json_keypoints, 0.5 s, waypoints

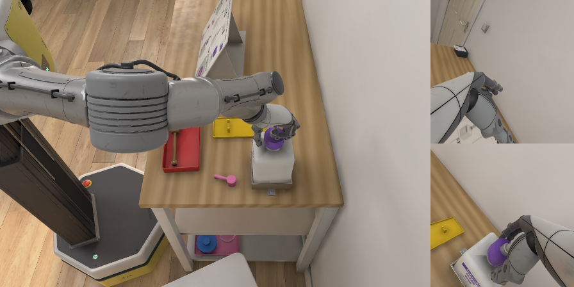R 648 -342 189, -2 -2 -100, 100 -3 -2, 62, tips 12 12 134, 25 89 135, 7 90 135, -11 43 71. L 608 173 450, 51 -79 -34, -78 -59 19, 104, tips 9 10 133, 25 -112 135, 7 -113 135, -11 -113 131. Base. Camera 379 -828 927, 13 57 -81, 95 -32 -8
{"right": {"points": [650.8, -340.0, 309.4, 607.4, -341.0, 190.2, 689.4, -343.1, 188.6], "thumb": [12.2, 11.5, 134.1], "index": [25.2, 89.4, 135.3], "middle": [7.0, 90.0, 135.4], "ring": [-10.7, 43.2, 71.2]}, "left": {"points": [547.1, 267.7, 490.7, 559.8, 136.5, 461.9, 656.8, 209.4, 438.0], "thumb": [8.8, 9.9, 133.1], "index": [24.9, -112.4, 134.9], "middle": [6.5, -112.6, 135.3], "ring": [-11.4, -113.2, 131.3]}, "base": [0.0, 0.0, 0.000]}

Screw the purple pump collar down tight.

{"right": {"points": [652.3, -344.5, 310.9, 619.1, -353.0, 190.9, 685.1, -335.7, 190.8], "thumb": [13.7, 19.1, 134.1], "index": [25.3, 80.1, 135.4], "middle": [6.9, 87.8, 135.5], "ring": [-10.8, 43.2, 71.3]}, "left": {"points": [547.5, 267.4, 490.5, 560.3, 136.1, 461.6, 657.2, 209.1, 437.6], "middle": [6.5, -112.5, 135.3]}}
